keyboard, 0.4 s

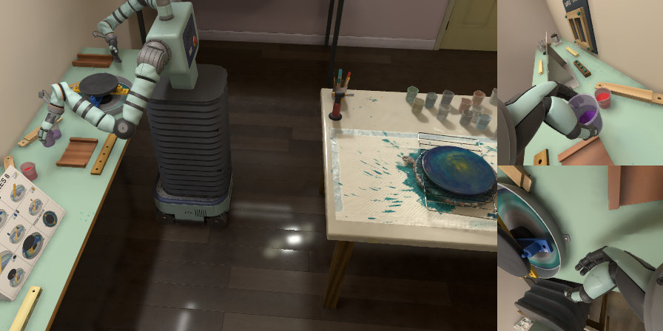R -716 1268 2111, 50 -4 -87, 4 100 -2, 37, tips 12 14 105, 18 64 105, 3 64 105. L -851 1207 1387, -39 92 9, 10 -5 99, 47, tips 13 -9 104, 17 -69 105, 4 -69 105. Base. Camera 1376, 0 71 71, 100 0 0

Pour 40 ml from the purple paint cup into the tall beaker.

L> d23 s59 q16 x15
